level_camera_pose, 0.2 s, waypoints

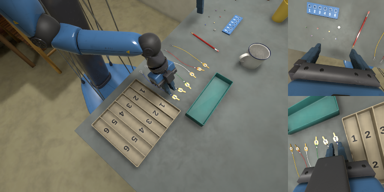R 88 585 290, 38 89 -24, -72 12 -69, 16. L 275 506 695, 24 97 -4, -62 12 -77, 94. Camera 625, -3 91 41, 100 3 0
R522646322538589476428512431016 L569626424524597496438512423094

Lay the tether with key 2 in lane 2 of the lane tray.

R524648321538589474441501419016
